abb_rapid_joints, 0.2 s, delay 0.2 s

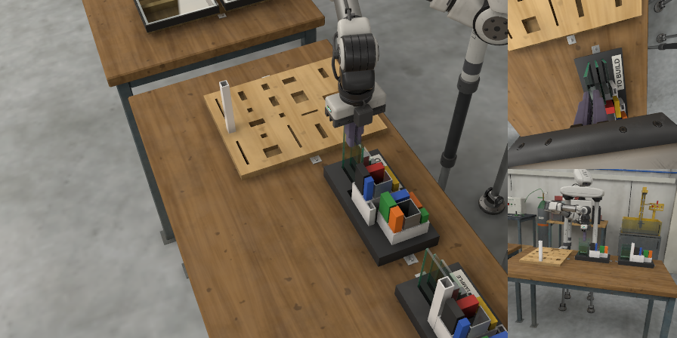R joints 51 108 -82 115 109 -89 -18, 666 70 145, 0 1 -100, -99 12 0, 5. Torso joints 628. Base. Camera 1192 811 1071, -25 -62 -74, -89 45 -8
MoveAbsJ [51.0,107.5,-82.5,114.8,109.2,-88.9,-18.2], vmax, fine, tool0;
g_MoveTo 4.9;
Set_torso [627.7];
Set_base [0.0,0.0,0.0];

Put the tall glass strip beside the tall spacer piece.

MoveAbsJ [50.9,106.9,-83.3,115.2,108.1,-88.5,-18.0], vmax, fine, tool0;
g_MoveTo 0.0;
Set_base [0.0,-0.1,0.0];
